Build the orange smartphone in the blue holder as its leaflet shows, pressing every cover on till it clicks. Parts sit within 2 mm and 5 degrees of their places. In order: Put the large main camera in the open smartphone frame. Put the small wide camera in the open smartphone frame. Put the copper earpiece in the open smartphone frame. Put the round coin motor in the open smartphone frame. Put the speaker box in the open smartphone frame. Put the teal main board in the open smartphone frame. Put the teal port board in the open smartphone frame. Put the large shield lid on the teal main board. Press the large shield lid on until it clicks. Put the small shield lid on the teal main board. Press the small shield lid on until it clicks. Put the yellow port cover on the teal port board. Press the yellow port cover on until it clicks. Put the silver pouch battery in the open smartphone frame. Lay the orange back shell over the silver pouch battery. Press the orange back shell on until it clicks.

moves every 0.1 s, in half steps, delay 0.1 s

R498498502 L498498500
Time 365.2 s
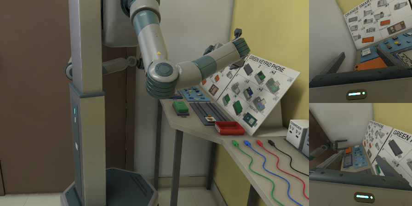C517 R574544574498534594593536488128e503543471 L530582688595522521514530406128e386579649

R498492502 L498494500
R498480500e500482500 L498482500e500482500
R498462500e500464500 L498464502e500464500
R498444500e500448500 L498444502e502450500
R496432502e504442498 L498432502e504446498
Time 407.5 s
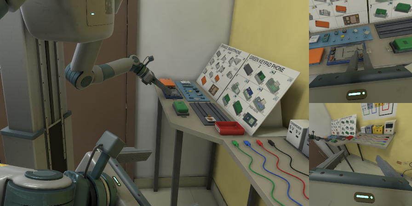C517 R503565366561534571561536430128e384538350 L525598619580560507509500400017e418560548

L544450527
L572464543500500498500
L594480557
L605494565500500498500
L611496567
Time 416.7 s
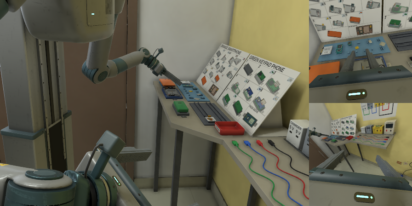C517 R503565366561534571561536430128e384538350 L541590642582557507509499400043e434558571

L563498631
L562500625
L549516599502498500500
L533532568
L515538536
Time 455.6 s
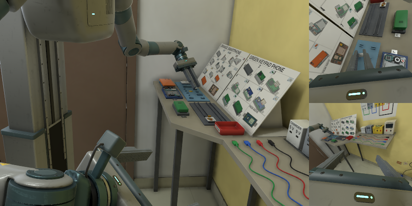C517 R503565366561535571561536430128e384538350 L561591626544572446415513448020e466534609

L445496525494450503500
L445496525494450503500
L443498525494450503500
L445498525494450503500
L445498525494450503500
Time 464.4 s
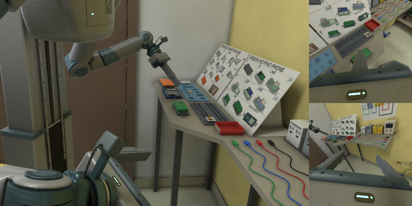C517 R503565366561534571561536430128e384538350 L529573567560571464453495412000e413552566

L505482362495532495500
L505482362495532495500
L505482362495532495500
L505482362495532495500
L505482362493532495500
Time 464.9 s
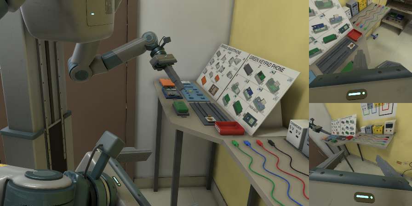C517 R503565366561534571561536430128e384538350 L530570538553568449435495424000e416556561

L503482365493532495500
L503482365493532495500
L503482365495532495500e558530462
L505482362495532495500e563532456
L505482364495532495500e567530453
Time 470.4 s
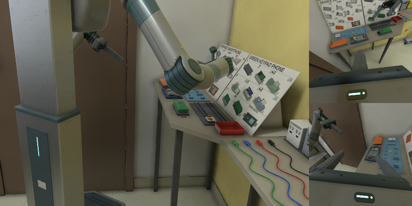C517 R532565590444534576582536544128e520538470 L454560638582557496495500400000e362570581

B501518550
B502517544
B502514538
B501512532
B501509526
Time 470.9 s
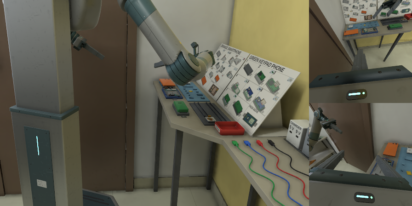C517 R512565617432534564573536558128e523538497 L427560650581557511514500401000e347570577

B501507519
B500505513
hold
hold
hold
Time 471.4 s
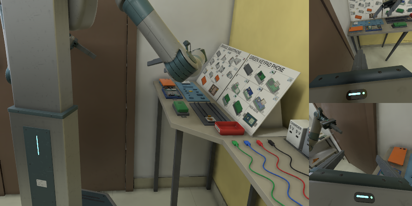C517 R504565626428534560569536563128e522538507 L416560652580557516520500402000e342570575

hold
hold
hold
R515506506499502494460
R536516516497506488460
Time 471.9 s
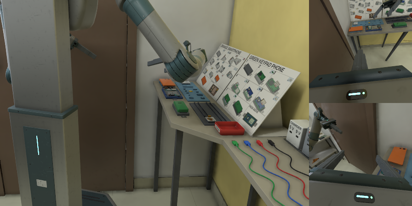C517 R504565626428534560569536563128e522538507 L417560652580557516520500402000e342570575

R564530528496510480460
R586540540493512475460
R601546546492514469460
R607550549492516467476
R611550551492516465500
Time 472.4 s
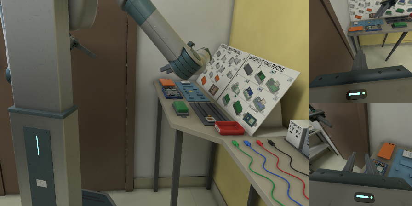C517 R517571632436545562577529557036e528535511 L417560652580557516520500402000e342570575

R611552551492516465500
R613550552491518463500
R611552552492518465500
R611552551492518465500e521496556
R604556545492516465500e515502557
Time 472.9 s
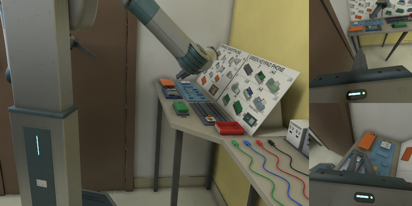C517 R541583642457562565588512547024e535532521 L417560652580557516520500402000e342570575

R575560533493512475500
R543562519496508484500
R517552508
R504538501
hold
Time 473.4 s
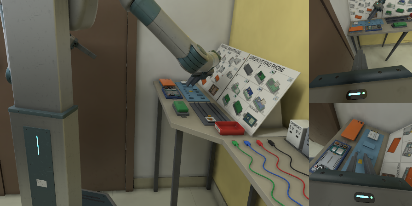C517 R555595649471570565592501540024e536535530 L417560652580557516520500402000e342570575

R498508498
hold
hold
hold
hold
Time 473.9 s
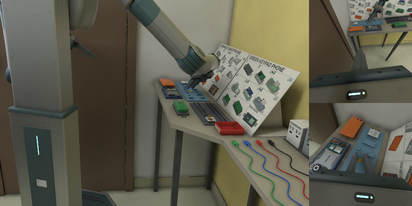C517 R556598649472571565592500539024e535536531 L417560652580557516520500402000e342570575

hold
R503504494500500500497
R507510489500502500500
R507516489
R503516492
R500510496
hold
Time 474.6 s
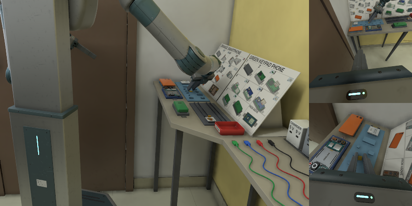C517 R557600648473571565592500539021e534536531 L417560652580557516520500402000e342570575

hold
R498498498
R498498498500500500494
hold
hold
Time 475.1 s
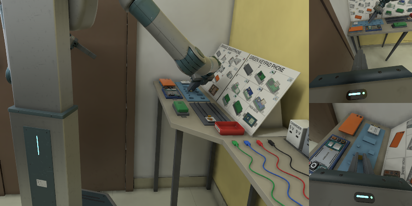C517 R557601647473571565592500538015e534536531 L417560652580557516520500402000e342570575

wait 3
R498478498
R496458497500498500500
R491442491500492500500
R484440486500482500500
R479456476500470500500
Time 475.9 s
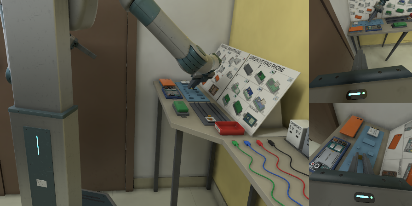C517 R557596647472571565592500540016e536534530 L417560652580557516520500402000e342570575

R472474471500460500500
R467488466500454500500e515488524
R465494464500450500500
R465494464500450500500
R465496462500450500500
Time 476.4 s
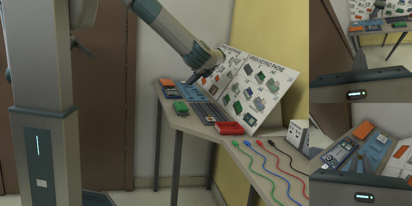C517 R552591642456571555578500562016e540530531 L417560652580557516520500402000e342570575

R467494462500450500500
R467496462500448500500
R465496462500448500500
R465498462500450500500
R465498462500450500500
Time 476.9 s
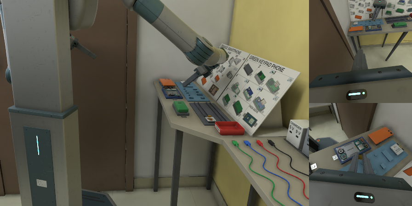C517 R545591634440571536551500586016e543527538 L417560652580557516520500402000e342570575

R467496460500450500500
R469496462500450500500
R469496460498450500500
R469496462498450500500
R469498464500452500500
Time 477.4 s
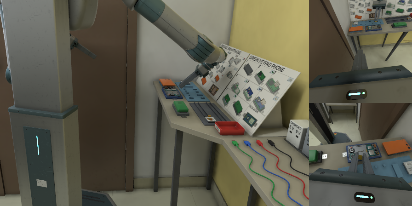C517 R538591627431571513518500598016e545525545 L417560652580557516520500402000e342570575

R472500467500458500500
R476502473500466500500
R486508482e504496520
R493512491e506494515
R497510494500496500500
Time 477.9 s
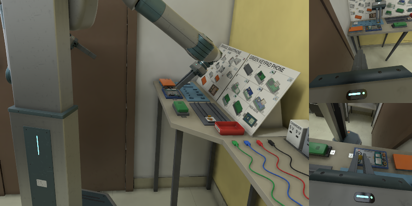C517 R533592621430571493491500600016e546525550 L417560652580557516520500402000e342570575

R498506498
hold
hold
hold
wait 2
R499506494504500500500
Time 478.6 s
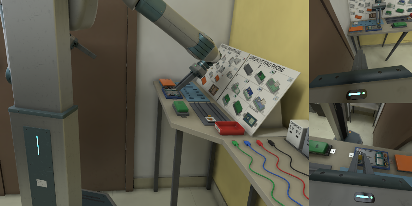C517 R533593621430571492489500599016e546524551 L417560652580557516520500402000e342570575

R501514490506502499500
R501522490
R499524492
R498522496502500500500
R498516498
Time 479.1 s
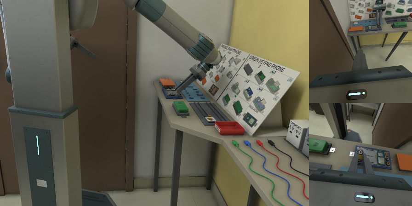C517 R534597620430571494490497599016e546525550 L417560652580557516520500402000e342570575

hold
R500502498500500500504
hold
hold
hold
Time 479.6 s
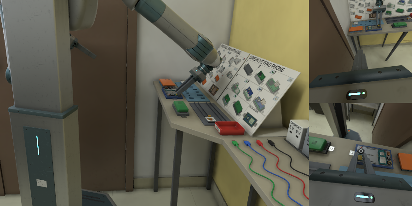C517 R534599620429571495489497599020e545526550 L417560652580557516520500402000e342570575

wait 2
R498488498
R498478498
R496478499
R494488499
hold
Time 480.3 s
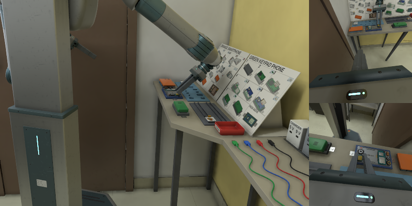C517 R534597619430571495490497599020e546525550 L417560652580557516520500402000e342570575

hold
R496498499500500500479
hold
hold
hold
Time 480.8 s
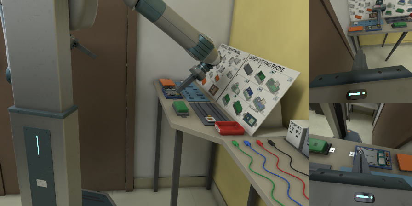C517 R533597620429571495490497599000e546525549 L417560652580557516520500402000e342570575

R498498498
R498504498
R498510498
hold
hold
hold
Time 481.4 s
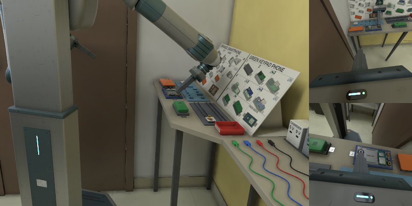C517 R533598619429571495490497599000e545525550 L417560652580557516520500402000e342570575

R498506498
R498510498
R498514498
R498518498
hold
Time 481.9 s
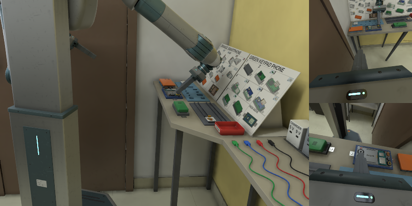C517 R533598620429570495489497599000e545526551 L417560652580557516520500402000e342570575

hold
hold
hold
R495498495
R496480497500500496540
R498454500500500498540
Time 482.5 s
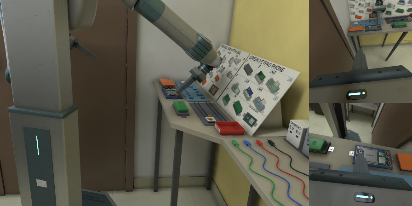C517 R533598620429570495490497599000e545526551 L417560652580557516520500402000e342570575

R501430510500504498540
R505436528500518502528
R508458547500532504500
R514480565501544506500
R518492576501548506500
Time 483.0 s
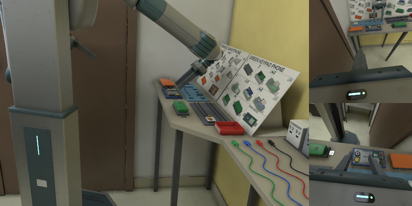C517 R534589623429570500497497600065e548522548 L417560652580557516520500402000e342570575

R518496580501550506500
R520496580503550506500e485522510
R518496578503550506500e483524506
R518496578503550506500e483524506
R520496578501550506500e483522506
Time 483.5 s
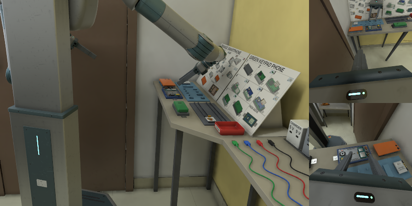C517 R539588640430567525532497595065e545525550 L417560652580557516520500402000e342570575

R520498578501550506500
R522498578503550506500
R522496578504550503500
R520496578504550503500
R520496578504550503500
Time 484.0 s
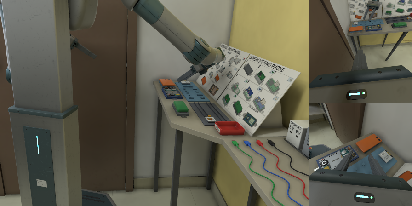C517 R543588656440564549562499578065e542530551 L417560652580557516520500402000e342570575

R520496578506550503500
R520496578506550503500
R522496578506550503500
R522496578506550503500
R520496576506550503500e472530518
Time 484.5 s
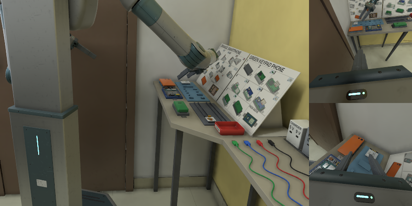C517 R548588672460561568586499552065e538534551 L417560652580557516520500402000e342570575

R520496576506550503500e470530522
R519498574506550503500e469530528
R519500570506546501500e468528532
R513516553504536501500
R508534533
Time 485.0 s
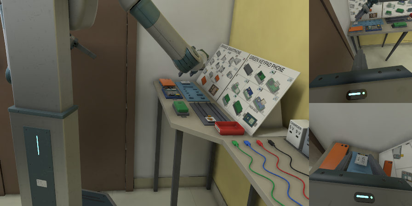C517 R553588687482557580597500523065e532540555 L417560652580557516520500402000e342570575

R504538516502512500500
R501530506
R498518500
hold
R498502498
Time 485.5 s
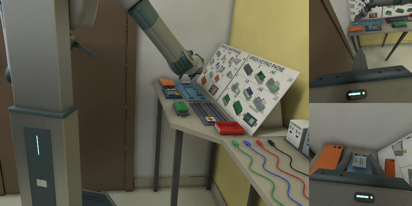C517 R555595693492556583600500509065e528543559 L417560652580557516520500402000e342570575

hold
hold
hold
hold
R498506498
R498514496
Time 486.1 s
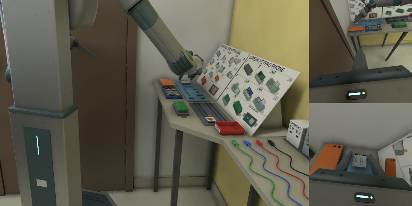C517 R555595693492556583600500509065e528543559 L417560652580557516520500402000e342570575

R498516496
R498514498
hold
hold
hold
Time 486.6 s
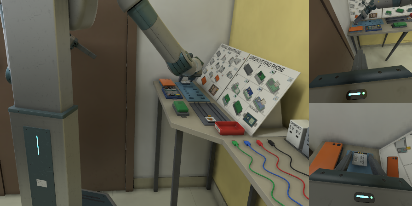C517 R555598692492556583600500509065e527544560 L417560652580557516520500402000e342570575

R498498498
R498498498500500500491
hold
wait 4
R498476498
R497454494
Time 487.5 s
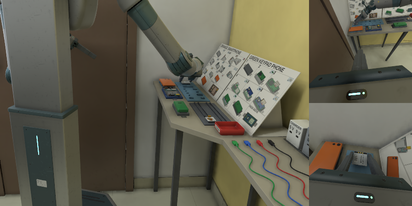C517 R555599692492556583600500509057e527544560 L417560652580557516520500402000e342570575

R491430479
R480422456
R466438424
R453464395e505496382
R442486376e494498370
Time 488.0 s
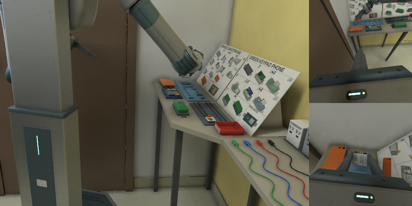C517 R552587684493556582600500509057e531541550 L417560652580557516520500402000e342570575

R439494369e485494365
R439496367e481488363
R439496367e475484366
R439498367
R439498367
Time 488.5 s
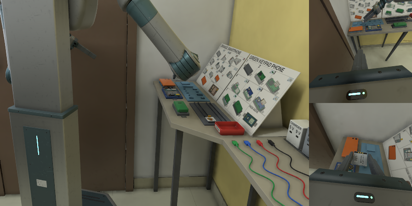C517 R540586658493556582600500509057e528540522 L417560652580557516520500402000e342570575

R441504368
R446514378
R461534412
R475554449
R489554479
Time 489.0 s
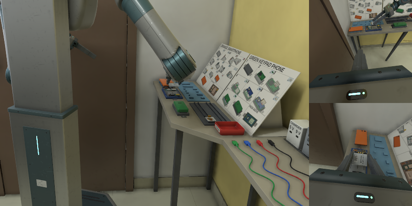C517 R529589635492556583600500509057e519535498 L417560652580557516520500402000e342570575

R497542490
R498522496
hold
hold
hold
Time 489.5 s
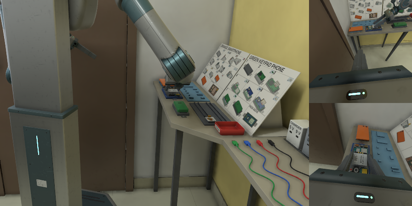C517 R529596633492556583600500509057e518535497 L417560652580557516520500402000e342570575

hold
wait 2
R498504498
R498508496500500502500
R500512496
R500508498
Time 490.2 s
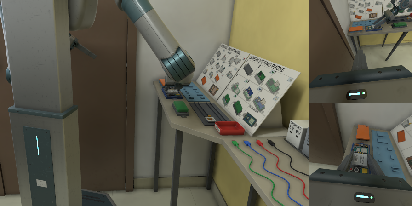C517 R529597633492556582600500509057e518535497 L417560652580557516520500402000e342570575

hold
R498502498500500500504
R498500498
hold
hold
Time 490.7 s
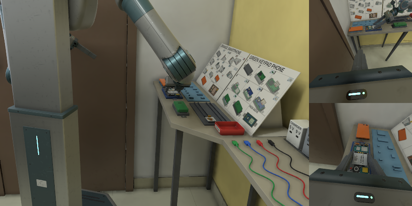C517 R529599633492556583600501509061e519535498 L417560652580557516520500402000e342570575

R498480498
R496462502500500498523
R495448525
R492446551498500500500
R488460584498498500500
R487476608
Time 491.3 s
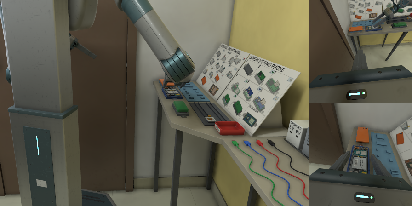C517 R528592636492556582600501510084e518537499 L417560652580557516520500402000e342570575

R487490623498498498500
R486496629498498498500
R486496629498496498500
R484496629
R486494627498498500500
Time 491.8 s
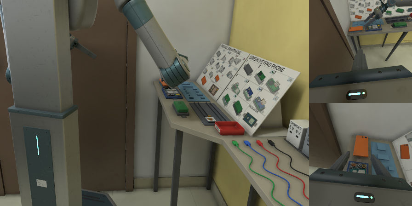C517 R526590661491557581599500511084e518548522 L417560652580557516520500402000e342570575

R485496621498498500500
R488502598
R491508572498498498500
R493514541
R496514519
